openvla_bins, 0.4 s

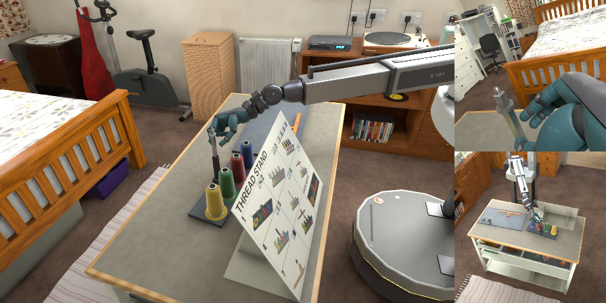R -32 -33 934, -34 91 -25, -90 -24 36, 19, tips 15 31 121, 24 65 123, 6 65 123, -8 31 78, -18 33 70. Base. Camera 703, -8 -80 -59

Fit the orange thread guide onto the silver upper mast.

160 96 157 134 159 135 98 128 123 128 128 133 128 128 133 128 128 128 128 128 128 128 128 128 128
